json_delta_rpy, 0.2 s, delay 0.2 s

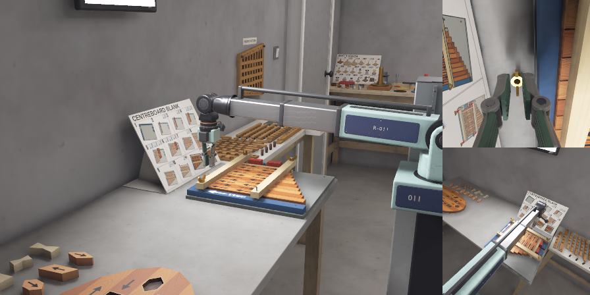R 2 -801 923, 0 0 -100, 5 100 0, 13. Base. Camera 1554 -31 1440, -88 -41 -26, -42 91 0

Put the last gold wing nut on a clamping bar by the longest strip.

{"arm": {"position": {"x": 0.8, "y": -0.5, "z": -19.7}}}
